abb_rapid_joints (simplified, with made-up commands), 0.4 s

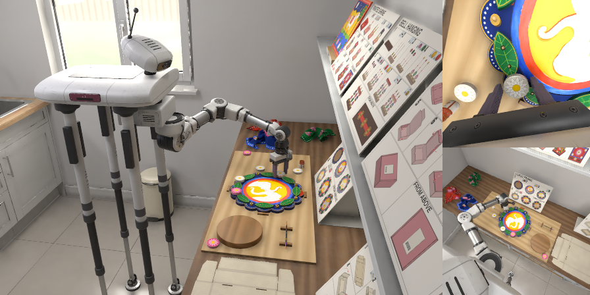R joints -70 98 103 94 -97 -77 25, 733 225 47, 0 0 -100, -74 -68 0, 59. Torso joints 647. Base. Camera 774 -1497 1005, -18 89 -43, 98 19 -2
MoveAbsJ [-70.0,97.8,102.7,93.9,-96.9,-76.9,25.3], v10, fine, tool0;
g_MoveTo 58.8;
Set_torso [646.6];
Set_base [0.0,0.0,0.0];

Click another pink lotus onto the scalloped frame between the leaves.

MoveAbsJ [-72.2,98.7,100.9,88.9,-98.8,-79.3,40.9], v150, fine, tool0;
g_MoveTo 61.8;
Set_base [0.0,0.2,0.0];
